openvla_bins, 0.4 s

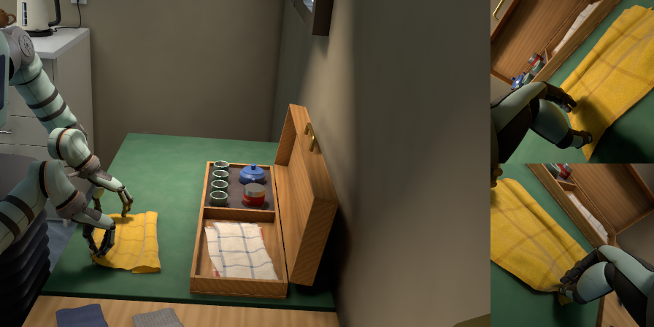R -314 190 1192, -6 92 40, 99 2 10, 0, tips 12 28 104, 18 38 104, 3 36 104. L -335 121 1369, -4 91 40, -99 0 -10, 46, tips 13 -11 104, 17 -69 106, 3 -69 105. Base. Camera 1483, 8 -91 -40

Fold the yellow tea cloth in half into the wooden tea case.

128 128 128 128 128 128 0 128 128 128 128 128 128 128 128 128 133 124 126 129 134 115 188 128 129 128 128 127 128 128 127 128 128 128 128
